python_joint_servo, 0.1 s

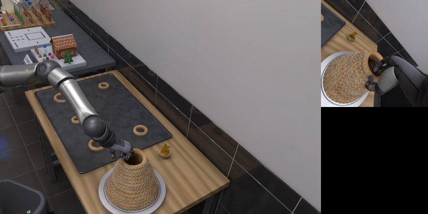R joints 151 63 -108 60 -94 58 103, 46 -757 190, 0 0 -100, 50 -87 0, 8, tips 15 24 91, 15 52 92, 5 38 53, -9 36 47. Torso joints 773. Base. Camera -652 -1095 1022, 77 23 -60, 35 -93 9
arm.servo_j([2.640, 1.100, -1.887, 1.042, -1.648, 1.005, 1.796])
arm.gripper.move(0.008)
arm.move_thumb(0.015, 0.024, 0.091)
arm.move_index(0.015, 0.052, 0.092)
arm.move_middle(0.005, 0.038, 0.053)
arm.move_ring(-0.009, 0.036, 0.047)
torso.move(0.773)
base.move(0.000, 0.000, 0.000)

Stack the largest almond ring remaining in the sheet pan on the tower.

arm.servo_j([2.639, 1.095, -1.900, 1.034, -1.650, 1.019, 1.808])
arm.gripper.move(0.013)
arm.move_thumb(0.015, 0.022, 0.091)
arm.move_index(0.014, 0.057, 0.092)
arm.move_middle(0.005, 0.037, 0.056)
arm.move_ring(-0.009, 0.035, 0.050)
